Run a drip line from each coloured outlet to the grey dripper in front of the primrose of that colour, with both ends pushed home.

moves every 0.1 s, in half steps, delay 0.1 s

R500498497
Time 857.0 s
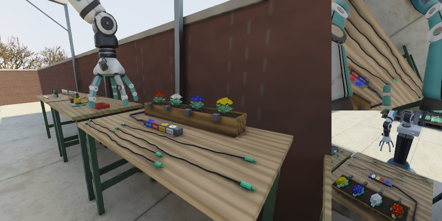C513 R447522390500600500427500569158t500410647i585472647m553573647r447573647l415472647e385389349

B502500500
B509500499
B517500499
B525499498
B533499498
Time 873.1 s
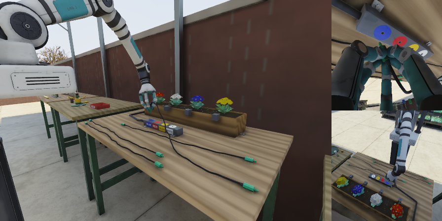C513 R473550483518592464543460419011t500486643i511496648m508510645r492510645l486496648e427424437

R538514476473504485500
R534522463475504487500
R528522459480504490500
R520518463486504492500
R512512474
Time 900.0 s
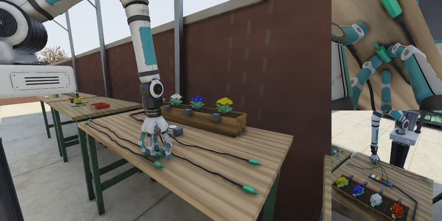C513 R486576389506600495428508569075t500443647i514496648m522531647r474532647l485496648e461414386

R502502497490500493500t500505500m497496500
R506500499487500491500t500505500m498496500r505498500
R506498499487500488500t500505500m498496500r504498500
R503498500486500485500t500505500m498496501r503497501
R500498500481500481500t500505500
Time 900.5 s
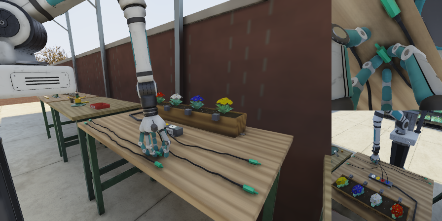C513 R487575389515598486430520568061t500450647i514496648m519526646r480528646l485496648e459414391

R499498502477500478500t500505500m498497501r502497501
R499498502475500474500t500505500m497496500r502497501
R499500502474500471500t500505500m497496500r502497501
R497502500474500471500t500505500m497496500r502497501
R498502499473500473500t500505500m497496501r502497501
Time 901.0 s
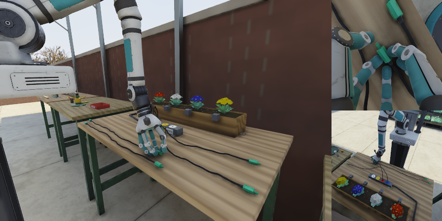C513 R487574389536587465438550560046t500458647i514496648m514520646r484521646l485496648e456419406

R498502499473500473500t500505500r502497501
R498502499473500473500t500505500m497496500r502498501
R498500499473500473500t500505500m497496500r503498501
R498498499475500474500t500505500m497496500r503498501
R498494499476500475500t500505500m497496500r503497501
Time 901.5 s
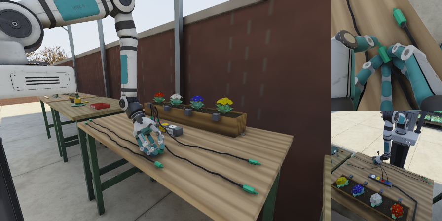C513 R487574389555564447454577545032t500465647i514496648m510514647r488516647l485496648e452431422

R497494498479500477500t500505500m496496500r503496500
R497496498486500485500t500506500m500500499r504495500
Rt500506500r504495499
R500500497498500499500t500506500m500501499r501499499
R500500497t500506500
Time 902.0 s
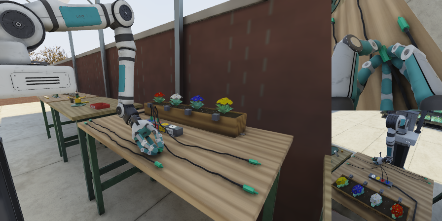C513 R487573389562552440463586536023t500474647i514495648m510513646r491512648l486495648e450438428

Rt500506500
Rt500506500
R501496498t500504500
R501494498t500505497i488504494m495493496r506491495l512504494
R500494497t500511493i479506487m490485490r512484488l520506487
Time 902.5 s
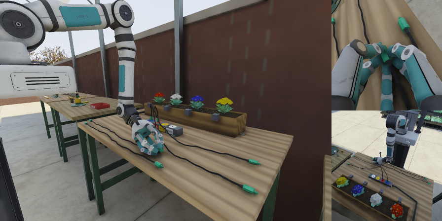C513 R487572389562552440463586536019t500480647i514496648m509513646r491513647l486496648e449438428

R500486503503500502500t500515490i472508480m486480484r515478482l527508481
R502472514507498508500t500512493r515480484l526509481
R507462525512496514500i472510479m487484486
R512460531517496517500i473510480m487484487r514482485
R521464535520494520500l525510481
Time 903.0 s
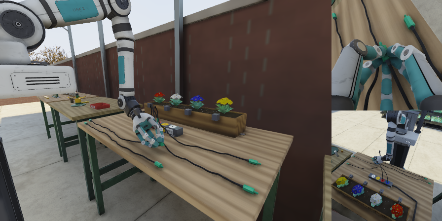C513 R488565395558562447454578542012t500484644i513496648m508510645r492510646l488495647e447425423

R527470537521494523500
R532474538519494524500t500512493i474509481m487483486l525509482
R534478538521494525500
R536480539523494527500
R539482538521494525500
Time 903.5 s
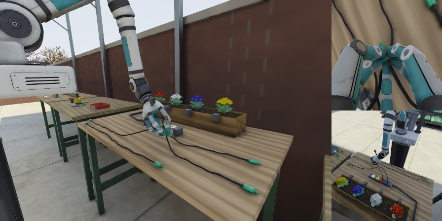C513 R496559406543583464436556552012t500484644i513496648m508510645r492510646l488496647e445410410

R539484538521494525500
R537486537519494524500
R534486535518494523500
R531486533518494523500
R526488532516494522500
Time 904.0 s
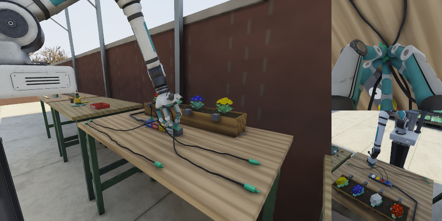C513 R506556418524595482423530556012t500484644i513496648m508510645r492510646l488496647e448407402

R525490533516494522500
R524490535517492525500
R523488539519492529500
R521488543520494530500
R517490547520492530500
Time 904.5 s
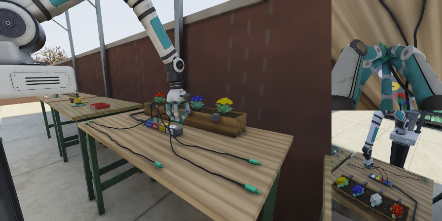C513 R513553429501600499416501554012t500484644i513496648m508510645r492510646l488496647e454412399

R509492549520492530500
R500492550520494530500
R490492550520494530500
R482494551517492530500
R473498550517492530500
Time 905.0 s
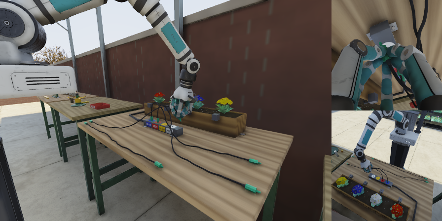C513 R511551444472595515417468545012t500484644i513496648m508510645r492510646l488496647e461423401

R467502548516494529500
R462508544514494528500
R455518541514494525500
R451522533513496522500
R456520522510498517500
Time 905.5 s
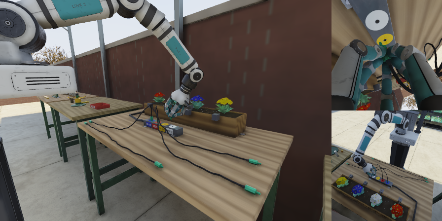C513 R500554457448582525426443535012t500484644i513496648m508510645r492510646l488496647e465435406

R469514512505498511500
R485506504
hold
hold
hold
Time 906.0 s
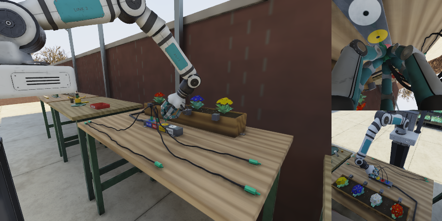C513 R495556458444579526428439533012t500484644i513496648m508510645r493510646l488496647e465437407

hold
hold
hold
R498508499501500506500
R499516502501498508500
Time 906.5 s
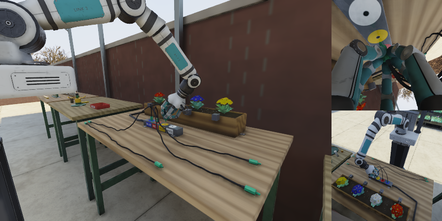C513 R495557458443578526429437533012t500484644i513496648m508510645r493510646l488496647e466438407

R499516502
R497510500
R493508502
R492508504
R495510504
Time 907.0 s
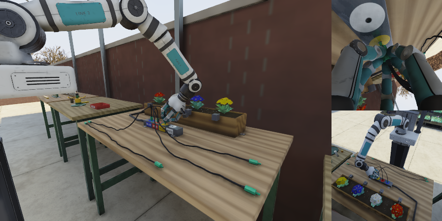C513 R495561459441577526430436532012t500484644i513496648m508510645r493510646l488496647e466443408

R497514500
R500520497
R500528497
R498532499
R497538498
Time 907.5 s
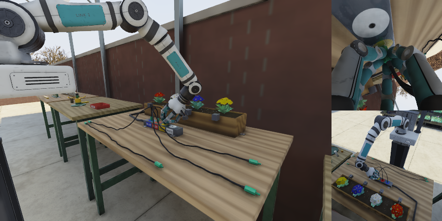C513 R495564460441576526431435532014t500487642i513498647m508513646r492513646l488498646e467446408

R497532498
hold
R494514501t500505498r515477483l524502485
R493502500
R493492500
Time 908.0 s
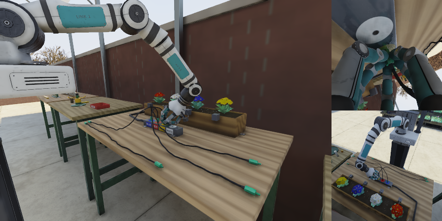C513 R495565459441577526430436532014t500490641i513501646m510515647r491514647l488501646e467447408

R494486498
R496488499t500507495i474505483m486481485r515481484l524505483
R496490499
Rt500509494m486484486r515483485l524507483
hold
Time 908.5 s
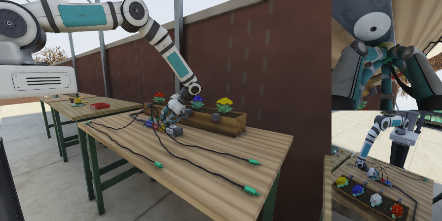C513 R495564460442577525430436532013t500487642i513498647m510512646r491511647l488498646e467445408

hold
R496502499
R496514499
R496522499
R496530499
R494530501t500506498i474503483m485479484r515479483l524503485
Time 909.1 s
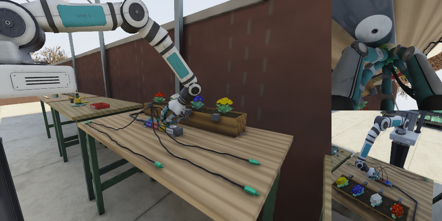C513 R495565459441577526430436532013t500490640i513502646m510514647r491514647l488501645e468447408

hold
R493516500
R493506500
R493498500
R493492500
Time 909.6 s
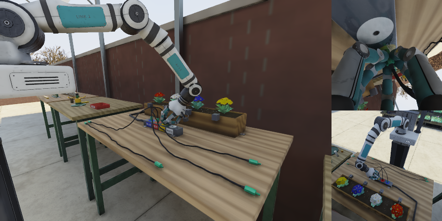C513 R495565459441577526430436532013t500490641i513502646m510515647r491514647l488501645e467446408

R493492500
Rt500507496i474505483m485481485r515481484l524505484
hold
hold
Rt500504497i486503492m492491493r508490493l513503492
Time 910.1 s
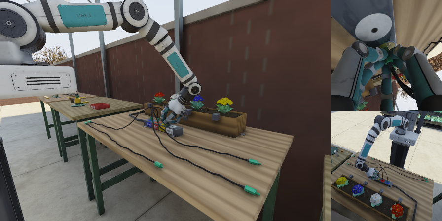C513 R495565459442577525430437532013t500488642i513500647m510513647r491512647l488499646e467445408

Rt500500501i499500500m500499500r500499500l501500500
R496498499t500499500i501500500m500501500r500501500l499500500
R496500499m500501500r500501500
R498500499t500499499i500500499m500500499r500500499l500500499
R501494498t500498500i500500499m500500499r500500499l499499499
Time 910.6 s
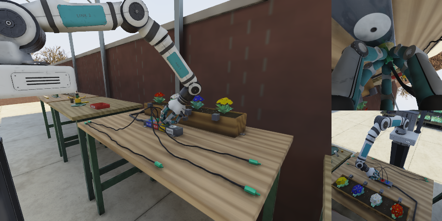C513 R495564460441577525430436532017t500487642i516499647m512515648r489514648l486499646e467445408

R506484495498500499500t500494501i504498499m502503499r497504499l495498500
R516470489498500496500t500486503i511494499m505508498r494509498l488494500
R524452481497502490500t500484504i514492500m507510499r492512499l486493501
R527442467495502486500t500484503i513492501m507510500r493511500l486493501
R517448443492504484500t500491502
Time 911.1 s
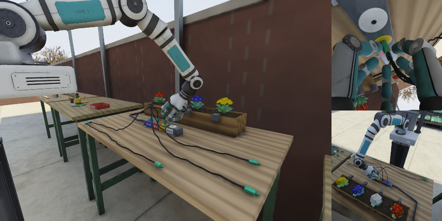C513 R500555455447581524427442534043t500470646i528492646m517523646r483524646l473492646e466436405

R505464419488508479500i504498500r498503500l495498500
R494476406488510476500t500500501
R486486401488510476500t500501500
R481494397487510478500
R480500396487512478500
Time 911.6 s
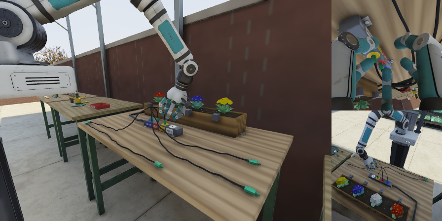C513 R499550430467593519420462547051t500467647i531490646m520527647r481527646l469490647e458414394

R480504396487512478500
R480508396485510479500
R480514399486510482500m499500500
R480520399487512483500
R480524399486512485500
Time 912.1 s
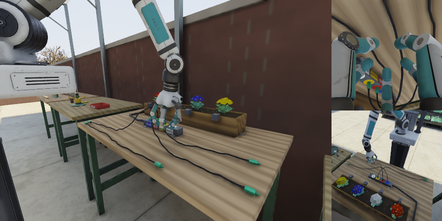C513 R494553401487599510421484559050t500467647i531490646m519527647r481527646l468490647e453403382

R482528400488512486500
R482534403489510487500
R483540405489510487500
R484544414488510489500
R486546428490510490500
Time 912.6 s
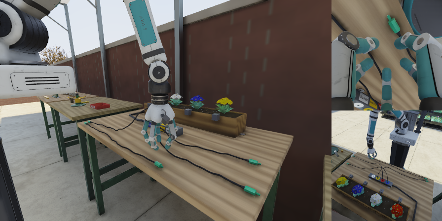C513 R490563374500600500427500568050t500467647i531490646m519527647r481527646l468490647e456405371

R489546457493506492500
R495540486
R498522499
R500506500
hold
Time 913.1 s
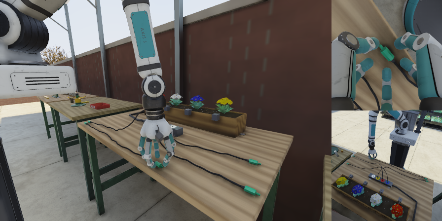C513 R489572369503600498429504570050t500467647i531490646m519527647r481527646l468490647e461411369

hold
hold
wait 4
Rt500491501i497501501m502502499r497503500l503501501
Rt500489502
Rt500489502m502503500r497504500
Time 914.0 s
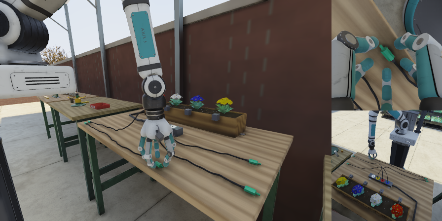C513 R489572369503600497429504570057t500460647i530491647m520528646r479529646l470491647e461411369

Rt500490501i497501500m503504500r497504500l503501500
Rt500491500i497501500m503504500r497504500l503501500
Rt500492499i497501500m503504500r497504500l503501500
Rt500492499i497501500m503504500r497504500l503501500
Rt500491499i497501500m503504500l503501500
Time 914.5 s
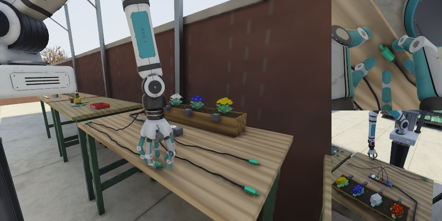C513 R489572369503600497429504570075t500447648i526492647m524533646r475534646l474492648e461411369

Rt500491499i497501500l503501500
Rt500491499i497501500l503501500
Ri497501500l503501500
Ri497501500l503501500
R497500500i497501500l503501500
